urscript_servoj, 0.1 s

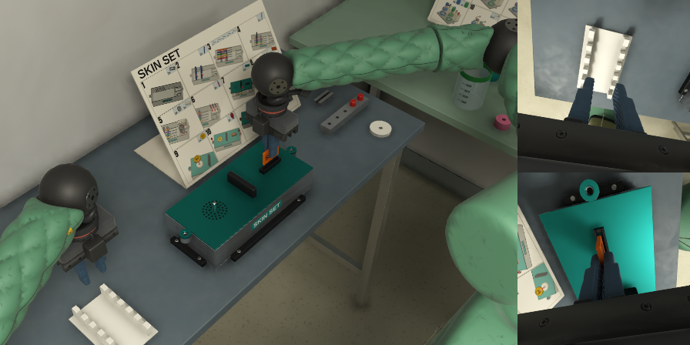R joints 93 42 -93 109 91 -88 145, 739 -137 121, 0 0 -100, -98 -19 0, 4. L joints 92 67 -87 121 -87 93 -114, 647 340 161, 0 0 -100, 19 -98 0, 26. Torso joints 640. Camera -65 519 1099, 56 -43 -71, -60 -80 1
servoj([1.6175, 0.7413, -1.6190, 1.9002, 1.5880, -1.5400, 2.5374]) # right
rq_move(247) # right
servoj([1.6134, 1.1618, -1.5257, 2.1171, -1.5192, 1.6307, -1.9939]) # left
rq_move(196) # left
set_torso([0.640])

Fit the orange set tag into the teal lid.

servoj([1.6106, 0.7395, -1.6216, 1.8977, 1.5810, -1.5349, 2.5370]) # right
rq_move(254) # right
servoj([1.6135, 1.1614, -1.5254, 2.1156, -1.5190, 1.6312, -1.9950]) # left
